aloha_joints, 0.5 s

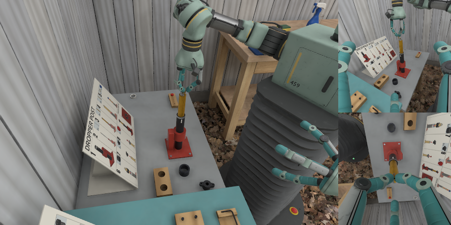R joints 111 48 -90 108 -118 123 -104, 462 -246 358, 5 -2 -100, 54 -84 4, 39, tips 0 -10 146, 8 5 146, -55 32 147. L joints 31 32 2 117 -97 92 -127, 438 132 385, 13 -99 -7, -91 -15 39, 142, tips 0 82 147, 71 -41 147, -71 -41 147. Torso joints 341. Base. Camera 885 240 799, -45 -61 -66, -82 57 3
[0.536, 0.550, 0.036, 2.043, -1.687, 1.605, -2.216, 1.00, 0.000, 0.082, 0.147, 0.071, -0.041, 0.147, -0.071, -0.041, 0.147, 1.929, 0.839, -1.574, 1.884, -2.061, 2.152, -1.824, 0.28, 0.000, -0.010, 0.146, 0.008, 0.005, 0.146, -0.055, 0.032, 0.147, 0.341, 0.000, 0.000, 0.000]

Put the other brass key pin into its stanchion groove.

[0.535, 0.550, 0.037, 2.044, -1.686, 1.605, -2.216, 1.00, 0.000, 0.082, 0.147, 0.071, -0.041, 0.147, -0.071, -0.041, 0.147, 1.723, 0.853, -1.602, 1.926, -2.109, 1.982, -1.754, 0.25, 0.000, -0.008, 0.145, 0.006, 0.002, 0.145, -0.054, 0.032, 0.147, 0.341, 0.000, 0.000, 0.000]
